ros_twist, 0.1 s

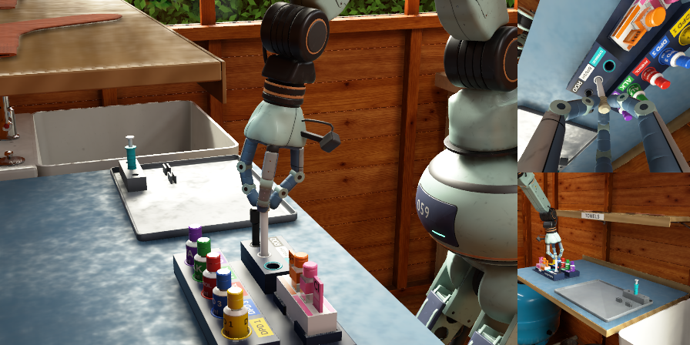R 479 202 132, 19 0 -98, 97 14 19, 12, tips 0 -15 146, 13 7 146, -11 6 146. Base. Camera 778 1164 512, -27 -91 -32, -96 29 -1

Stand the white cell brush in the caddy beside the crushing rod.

twist: {linear: {x: 0.000, y: 0.000, z: -0.057}, angular: {x: 0.00, y: 0.00, z: 0.00}}
gripper: {position: 0.000}
thumb: {thumb_x: 0.000, thumb_y: 0.000, thumb_z: 0.000}
index: {index_x: 0.000, index_y: 0.000, index_z: 0.000}
middle: {middle_x: 0.000, middle_y: 0.000, middle_z: 0.000}
cmd_vel: {linear: {x: 0.000, y: 0.000}, angular: {z: 0.00}}
